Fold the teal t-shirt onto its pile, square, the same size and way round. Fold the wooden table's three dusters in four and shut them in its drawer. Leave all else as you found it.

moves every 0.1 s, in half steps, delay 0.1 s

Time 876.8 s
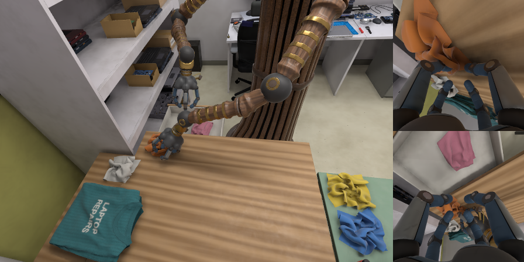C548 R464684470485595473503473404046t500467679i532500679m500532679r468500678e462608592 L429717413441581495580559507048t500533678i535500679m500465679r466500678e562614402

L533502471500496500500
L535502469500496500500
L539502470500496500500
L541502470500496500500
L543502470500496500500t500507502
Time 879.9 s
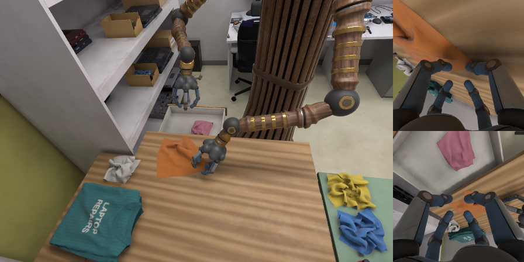C548 R464684470485595473503473404046t500467679i532500679m500532679r468500678e462608592 L483717386444580481576559526051t500536679i535500679m500465679r466500678e623631395

L553502488500492498500t500507503
L553504488500492498500
L555504489498494500500
L554502490498494500500t500506503
L552502490500494498500t500506502
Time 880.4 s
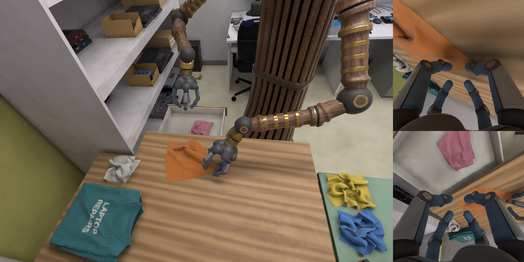C548 R464684470485595473503473404046t500467679i532500679m500532679r468500678e462608592 L497717383445581478575559530051t500536679i535500679m500465679r466500678e636632397

L552504490500494498500t500505502
L551502488500494500500
L546502489500494500500
L544502491500494500500
L540502492500494500500t500505501
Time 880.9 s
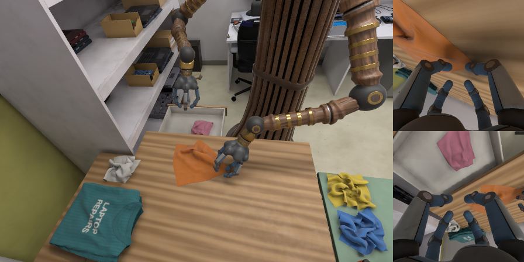C548 R464684470485595473503473404046t500467679i532500679m500532679r468500678e462608592 L510717380447581475573559535051t500536680i535500679m500465679r466500678e648631399

L534502493t500504501
L521504497498498498500
hold
L502502498
hold
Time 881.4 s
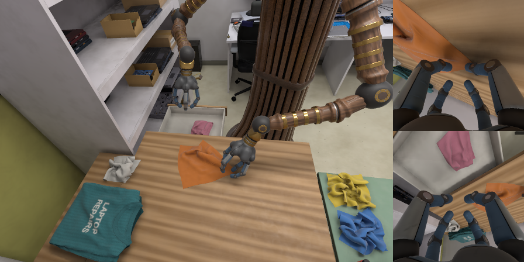C548 R464684470485595473503473404046t500467679i532500679m500532679r468500678e462608592 L517717379448581473572559537050t500535679i535500679m500465679r466500678e653630401

R502500498 L502496498t500500501i498500500m500502500r502500501
R506502491500502500500 L502474498t500496499i493500498m500506498r505500499
R511502484502504498500 L502450500t500497500i498500500m500502500r501500500
R511504480505504497500 L502448500501504496500
R512506476506504499500 L502460500501508492500
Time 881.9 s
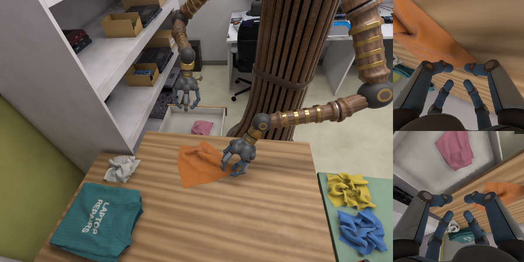C548 R465685468485595474501474403046t500467679i532500679m500532679r468500678e462609589 L517711379448581472572559537044t500532679i531500678m500469678r469500678e655629399

R513508472506504499500 L500474500502514486500
R515508470505506497500 L498482502501518480500
R513508470505506497500 L497484504502520478500
R515508470506506499500 L499484506502522476500
R515508470506506499500 L499486508502522476500
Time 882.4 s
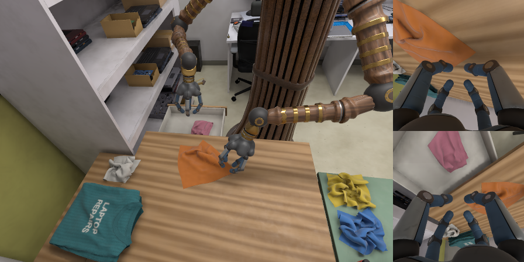C548 R468687460487597480496479402046t500467679i532500679m500532679r468500678e461614577 L517705379458588480584547526045t500533679i532500679m500468679r467500679e648620386

R515508470505504497500 L498488510502522476500
R515508470505504497500 L498490510502522476500
R515508470504506499500 L498492512502520476500e438460460
R514508474504506499500 L498494512502518478500
R512506476504504499500 L498496512501518480500
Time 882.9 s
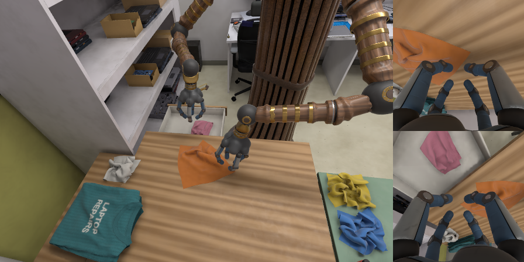C548 R472690451488598486490485402046t500467679i532500679m500532679r468500678e461618563 L517702382476596488596525508045t500533679i532500679m500468679r467500679e634608373

R512504478504504499500 L498496514503516482500
R509504481504504499500 L498496510502514486500
L501498506501508492500
R504500499
L502498502
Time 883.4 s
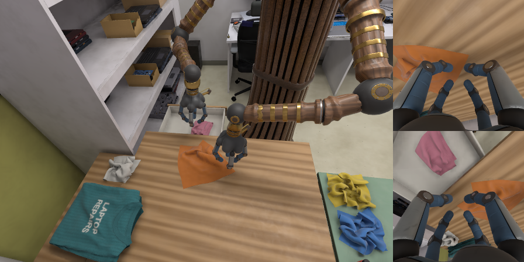C548 R474692445490599491487490401046t500467679i532500679m500532679r468500678e462619554 L516702384488599492599511495045t500533679i532500679m500468679r467500679e623603368

hold
hold
R500498502
R497498504 L500500500
R497498504 L500502500
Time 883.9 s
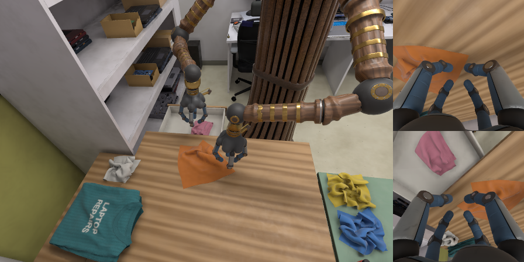C548 R474691445490599491487489401046t500467679i532500679m500532679r468500678e462620555 L516702384488599492599511495045t500533679i532500679m500468679r467500679e623603368

L500500502
R500498502
hold
hold
R512500486492496499500 L500502502500504498500
R523502471484492497500e504504501 L497504504501508496500
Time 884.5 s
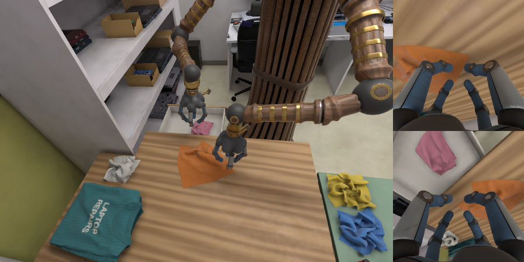C548 R474691445490599490487489401046t500467679i532500679m500532679r468500678e462619555 L516702384489599492599511494045t500533679i532500679m500468679r467500679e622603368

R528508464480490497500 L493506503503512494500
R526512462478488497500 L493510503503514494500
R526518464476488496500 L494516501503514494500
R526524466474486496500 L495520503503514492500
R523530469472486496500 L497524504503516492500
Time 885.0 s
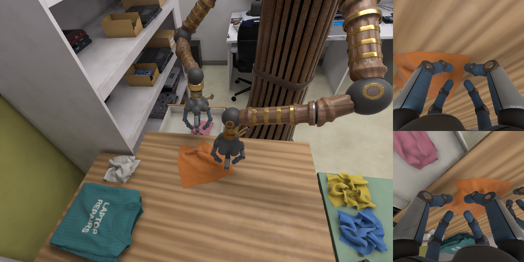C548 R481695434495595470497470405046t500467679i532500679m500532679r468500678e465622557 L515706385494600496598506482045t500533679i532500679m500468679r467500679e617602368

R520536475472486496500 L495526503503516492500
R513540482472486496500 L498528502503514492500e465496502
R510542489472488496500 L498528502503514494500
R505542497478490497500 L500530500503510496500
R502544500486492498500 L502532502
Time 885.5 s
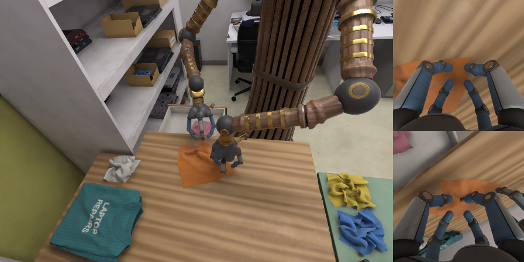C548 R486706427503585448506448415046t500467679i532500679m500532679r468500678e472627565 L514714385500600499595500469045t500533679i532500679m500468679r467500679e609601368

R502548502492496499500 L502530500500502500500
R502548502 L502528502
R502530502 L502518502
hold
hold
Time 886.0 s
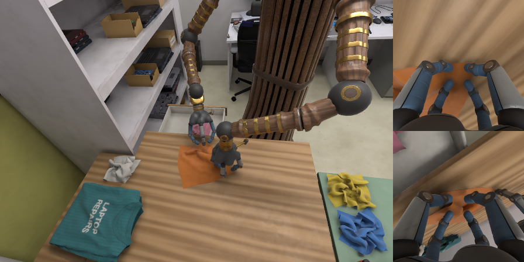C548 R486716427506583444508444418046t500467679i532500679m500532679r468500678e475629566 L514721385500600500595500467045t500533679i532500679m500468679r467500679e607605371

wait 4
R502500500
hold
hold
R502498502
hold
hold
L502500502
L502502502
hold
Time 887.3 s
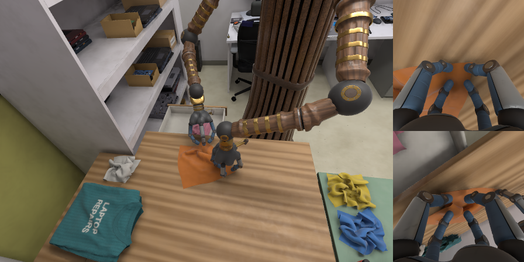C548 R486716427506583444508444418046t500467679i532500679m500532679r468500678e475629566 L514721385500600500595500468045t500533679i532500679m500468679r467500679e607605371

L502500500
L502502500
Lt500501499
L500504502i501500500
hold
L502502500
hold
Lt500499500i497500499m500503499r503499499
Lt500495498i491500497m500508497r508500497
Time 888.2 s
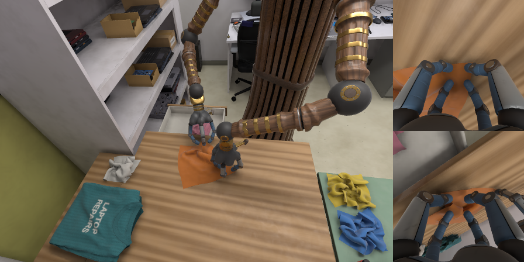C548 R486716427506583444508444418046t500467679i532500679m500532679r468500678e475629566 L514722385500600500595500468045t500533678i532500678m500468679r468500678e607605371

L502502502t500489496i484500493m500516493r516500493
L502502502t500484492i476500488m500524488r523500488
Lt500485493i479500489m500521489r521500489
L502500502t500490495
L502502502t500494498i492499496m500508496r507500497
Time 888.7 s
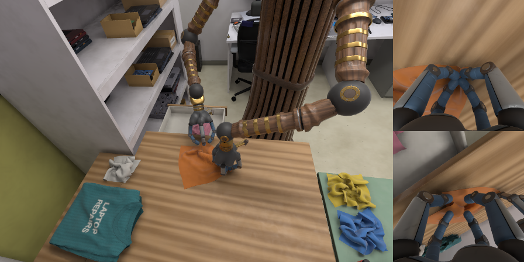C548 R486716427506583444508444418046t500467679i532500679m500532679r468500678e475629566 L514722385500600500595500468006t500516671i510501669m500490669r490501668e607606372

L500504500m500508496r508499497
Lt500496499i492499496
L502504502t500495499i491499496m501509496r509499496
Lt500495498i490498495m500510495
Lt500494498i489499495m500510495r510499495
L502504502t500494497m500511494r511499494
Lt500493497i488499494
Lm500512493r512499493
L504504501t500492496i487498493
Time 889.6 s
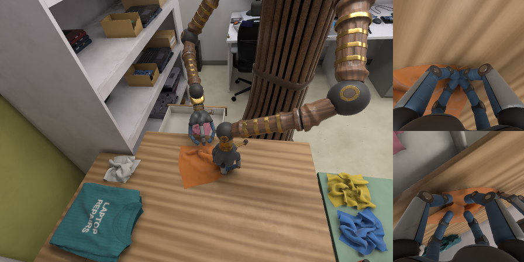C548 R486716427506583444508444418046t500467679i532500679m500532679r468500678e475629566 L514722385500600500595500468003t500514673i509501671m500491671r490501671e606606372

Lm500513492r513499493
Lt500491495
L502504502i486499492m500514492
Lr514499492
Lm500515491
Lt500491495i485499490
Lr514498491
Lm500515490
Li484499490r515498491
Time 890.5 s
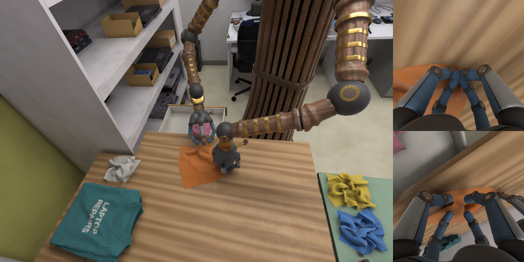C548 R486716427506583444508444418046t500467679i532500679m500532679r468500678e475629566 L514722385500600500595500468002t500513674i509502673m500491672r491502672e607606372

hold
Lm500516490
Lt500490494
hold
L504506501
Lr516498490
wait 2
L504498503
L506492503
L506486503m500517489
L506478503t500490494i483498489
L506476503
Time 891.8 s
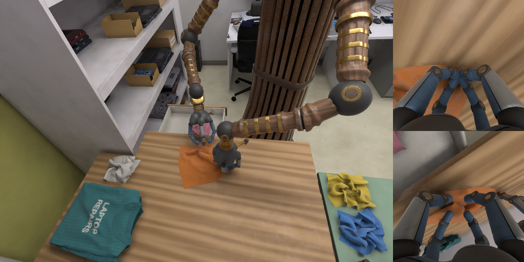C548 R486716427506583444508444418046t500467679i532500679m500532679r468500678e475629566 L514721385500600500595500467002t500513674i509502673m500491673r491501673e608605371

L506478503
L506482503t500506505i508499506m500492506r491499506
Lt500504505i505499506m500495506r494499506
L502496502t500501503i503499504m500497504r496499505
Lt500496500i498499501m500503501r501499502
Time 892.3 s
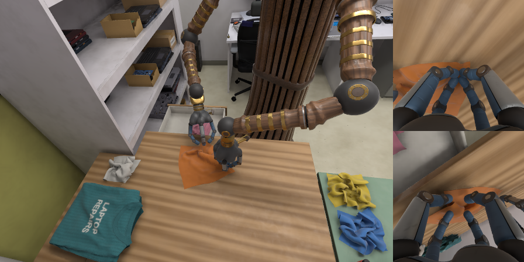C548 R486716427506583444508444418046t500467679i532500679m500532679r468500678e475629566 L515716386500600500595500468011t500517678i513501677m500486678r486501677e610603370

Lt500495500i495499500m500505500r504499500
Lt500495500m500505500r505500500
Lt500495500i495500500m500506500r505500500
L498500502t500504499i504500499m500496499r497500499
L490498500t500511500i510500499m500490499r491500499
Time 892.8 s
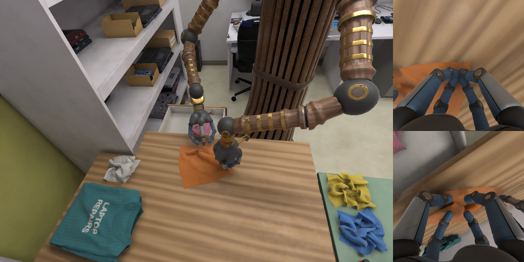C548 R486716427506583444508444418046t500467679i532500679m500532679r468500678e475629566 L515716386500600500595500468004t500512680i512500680m500488681r487500680e610603370

L484498499t500515501i515500499m500485498r485500499
Lt500516500i518500500m500481500r482500500
Lt500513499i515500500m500485500r485500500
hold
hold
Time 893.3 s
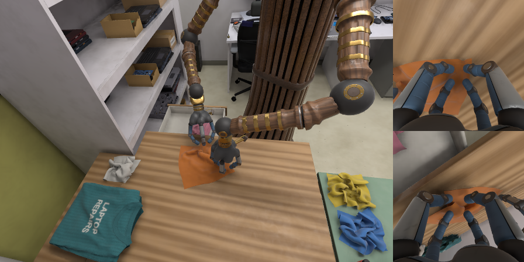C548 R486716427506583444508444418046t500467679i532500679m500532679r468500678e475629566 L513716385501600500595499467042t500532679i530500678m500470679r470500678e607603370

L500508500t500501500
L500516500m500499500
L502518500
L502516500500500502500
L502510502
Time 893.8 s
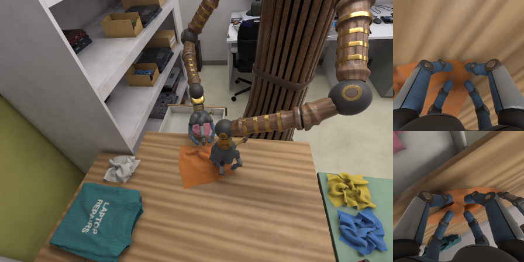C548 R486716427506583444508444418046t500467679i532500679m500532679r468500678e475629566 L513719385500600500595500468050t500535679i534500679m500465679r465500679e607605371

hold
hold
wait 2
L500500500
L500504500
L502506502
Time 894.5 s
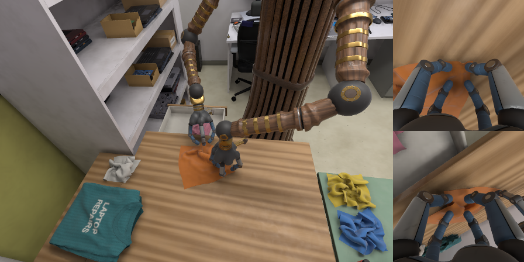C548 R486716427506583444508444418046t500467679i532500679m500532679r468500678e475629566 L513720385500600500595500468050t500535679i534500679m500465679r465500679e607606372

L502506502
L502506502
L502506502
Li501500501
hold
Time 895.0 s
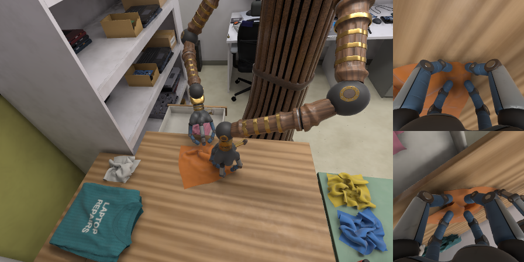C548 R486716427506583444508444418046t500467679i532500679m500532679r468500678e475629566 L513722385500600500595500468050t500535679i534500678m500465679r466500678e607606372

hold
Lt500499500r499499501
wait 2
Lt500495500i496500501m500505500r504500501
Lt500490500i490500500m500511500r510500500
Lt500488500i489500500m500512500r512500500
Lt500492500m500508500r508500500
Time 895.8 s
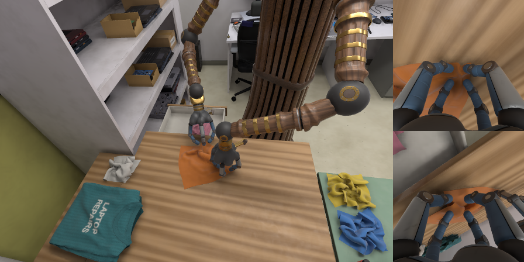C548 R486716427506583444508444418046t500467679i532500679m500532679r468500678e475629566 L513722385499600500595500468036t500527679i528500678m500472679r472500679e607606372

L504504503t500490495i486500493m500516492r515500493
Lt500480488i471500483m500530482r529500483
Lt500474483i464500475m500536474r536500474
L502500502t500480487i473500481m500528480r528500480
L502502500
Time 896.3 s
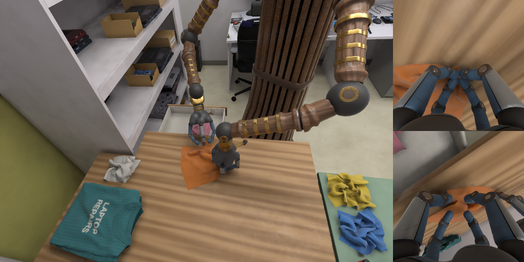C548 R486716427506583444508444418046t500467679i532500679m500532679r468500678e475629566 L513722385500600500595500468007t500514674i512500673m500487673r487500673e607607373

L502504500r527500480
hold
L502504502
Lt500482488
Lm500527481r526500481
L502506500
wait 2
Li475500482
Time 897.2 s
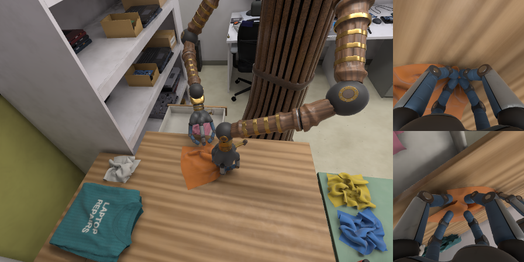C548 R486716427506583444508444418046t500467679i532500679m500532679r468500678e475629566 L513723385500600500595500467007t500514674i512500673m500487673r487500673e606607373

Lm500526481
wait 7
L502504500t500481488i474500481m500527480r527500480
hold
hold
hold
hold
hold
L502500502
L504494503
L506488503t500481487
L506484503i473500480m500528479
L504482503
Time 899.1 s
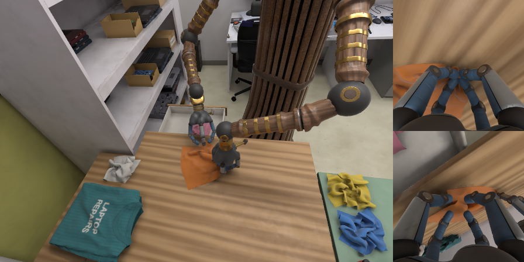C548 R486716427506583444508444418046t500467679i532500679m500532679r468500678e475629566 L513721385500600500595500468007t500514675i512500673m500487673r487500673e607607372

L504482503
L504482503
L504482503
L504484503
L504488503
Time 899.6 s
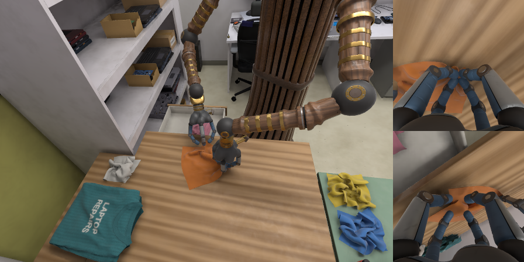C548 R486716427506583444508444418046t500467679i532500679m500532679r468500678e475629566 L514716386500600500595500468007t500514675i512500673m500487673r487500673e609605371

L504492503
hold
hold
hold
R508494499
R514490498
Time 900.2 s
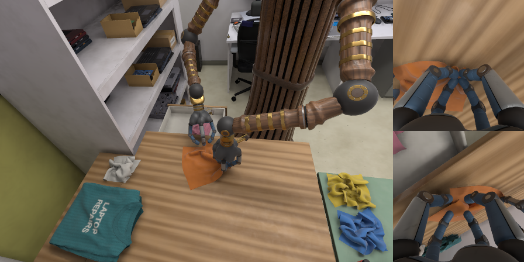C548 R486716427506583444508444418046t500467679i532500679m500532679r468500678e475629566 L514715386500600500595500468007t500514675i512500673m500487673r487500673e610604370

R519492497
R519498497
R519506497
R516510499
R510506500
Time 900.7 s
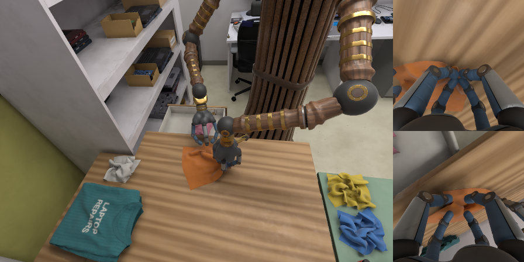C548 R491716425506583444508444418046t500467679i532500679m500532679r468500678e477631566 L515715386500600500595500468007t500514675i512500673m500487673r487500673e610604370

hold
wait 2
R502500502
R502504502
hold
R502504502
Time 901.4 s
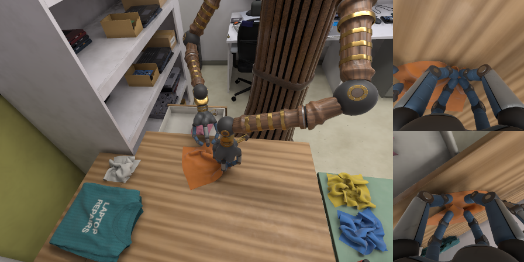C548 R491717425506583444508444418046t500467679i532500679m500532679r468500678e478632565 L514715386500600500595500468007t500514675i512500673m500487673r487500673e610604370

R500504502
R500504502
hold
R502502500
Rt500497502
Rt500496502
hold
Rt500495502
Rt500494502 L502498500
R510502502500498500500 L514500502500498500500
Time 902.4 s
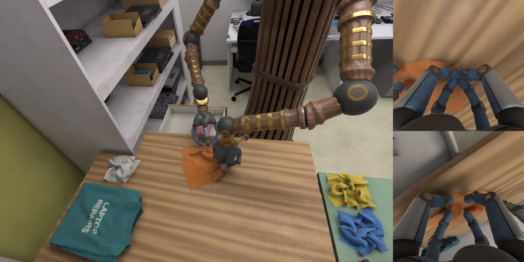C548 R491718425505583444508444417043t500470678i532500679m500532679r468500678e478632565 L514715386500600500595500468007t500514674i512500673m500487673r487500673e610604370

R520502501500496500500 L526500504500494500500
R528500502500494500500t500493503 L533500507500494500500
R532500503500494500500 L539502508500494500500
R532500503500494500500t500493503 L543502507500492500500e533502499
R534502503500494500500 L545502507500492498500e533498497
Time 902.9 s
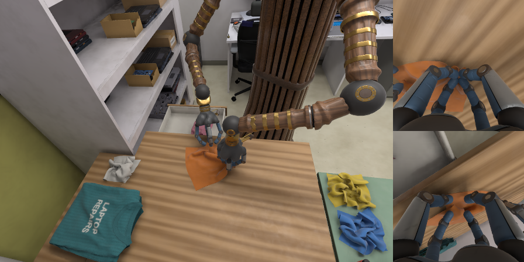C548 R496718426507583445512444418045t500468678i532500679m500532679r468500678e478632565 L521716387499600500596500472007t500514674i512500673m500487673r487500673e617605370

R536502502498492500500 L545502507500492498500
R538502502498492498500 L545504507500490500500
R536502504500492498500 L545502509500492500500
R536502504500492500500t500493502 L545502509502492498500
R534502503500494500500 L541502507500492498500
